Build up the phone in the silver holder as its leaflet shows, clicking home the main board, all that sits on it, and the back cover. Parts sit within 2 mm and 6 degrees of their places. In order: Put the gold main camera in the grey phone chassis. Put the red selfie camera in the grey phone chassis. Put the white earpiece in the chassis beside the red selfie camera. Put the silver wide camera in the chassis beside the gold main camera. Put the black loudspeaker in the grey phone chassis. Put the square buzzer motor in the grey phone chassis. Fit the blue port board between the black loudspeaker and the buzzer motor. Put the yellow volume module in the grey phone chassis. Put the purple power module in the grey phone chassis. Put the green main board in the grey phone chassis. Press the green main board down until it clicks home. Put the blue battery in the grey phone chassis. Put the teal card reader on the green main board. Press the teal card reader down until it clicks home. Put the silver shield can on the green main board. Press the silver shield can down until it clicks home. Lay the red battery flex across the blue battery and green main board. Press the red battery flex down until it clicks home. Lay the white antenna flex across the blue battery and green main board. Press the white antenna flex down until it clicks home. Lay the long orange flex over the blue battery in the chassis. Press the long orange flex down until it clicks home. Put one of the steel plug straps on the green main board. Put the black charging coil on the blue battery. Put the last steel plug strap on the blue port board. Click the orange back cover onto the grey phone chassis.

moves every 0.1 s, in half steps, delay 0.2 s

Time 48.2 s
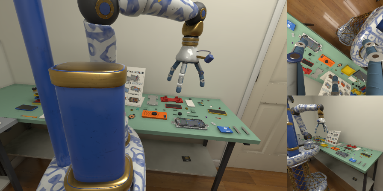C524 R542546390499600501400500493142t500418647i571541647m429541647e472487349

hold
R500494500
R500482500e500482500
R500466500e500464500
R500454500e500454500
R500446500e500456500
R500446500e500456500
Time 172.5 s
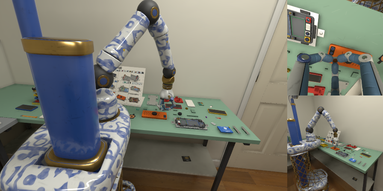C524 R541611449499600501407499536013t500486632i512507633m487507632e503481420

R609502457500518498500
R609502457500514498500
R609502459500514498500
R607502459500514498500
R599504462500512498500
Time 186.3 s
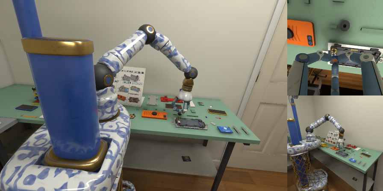C524 R566612444490599496585507448019t500482633i515508632m485509633e505504446

R594508472500518498500
R576516477502514498500
R547528488502508498500
R520534496502504498500
R504524500
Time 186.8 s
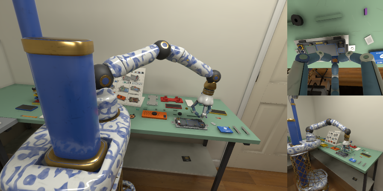C524 R592613436489599497573507432019t500482633i515508632m485509633e523521436

hold
R500500500
Ri497498499
R500502502
R498514502
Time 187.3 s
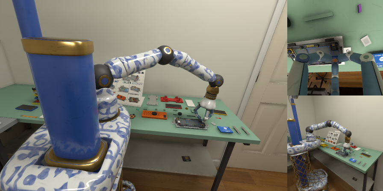C524 R594618435489599498572507431019t500482633i515508632m485509633e526525434

R496526504
R496520504
hold
R500500500
hold
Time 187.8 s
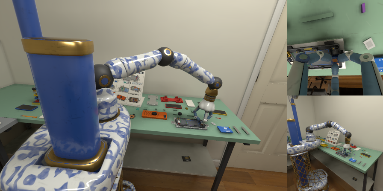C524 R594622436489599498572506431019t500482633i515508633m485509633e526527435

hold
R500502498
R500504496500502502500
R500506498
R500506500
R500504500
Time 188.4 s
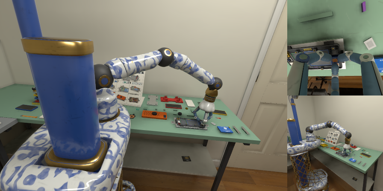C524 R594623436489599498572507431019t500482633i515508633m485509633e527528435

R500504500
R500506500m503497498
R500500500
hold
hold
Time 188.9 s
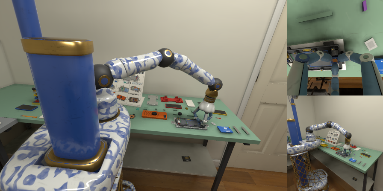C524 R594623436489599498572507431019t500482632i515508633m485509632e527529434

hold
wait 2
Rt500502499i499499499m502498499
Rt500500499i499500500m501500500
Rt500499500i501501500m499501500
Rt500498500i502501500m498501500
